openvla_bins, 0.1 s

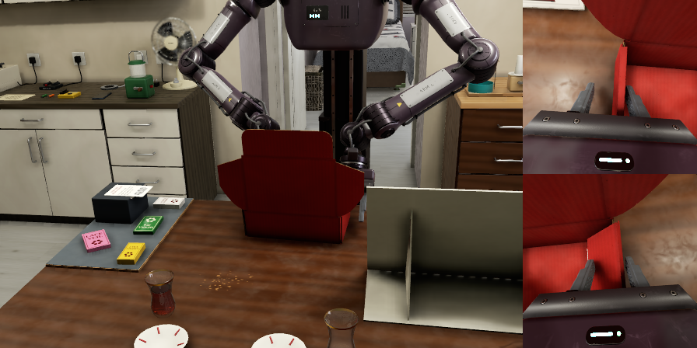R -11 81 1467, -10 98 -18, -96 -5 28, 50. L 222 108 1406, -11 98 -17, -96 -6 28, 50. Base. Camera 658, -5 -93 -35

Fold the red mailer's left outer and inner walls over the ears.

128 127 128 128 128 128 116 128 123 126 128 128 128 117 128 128 128
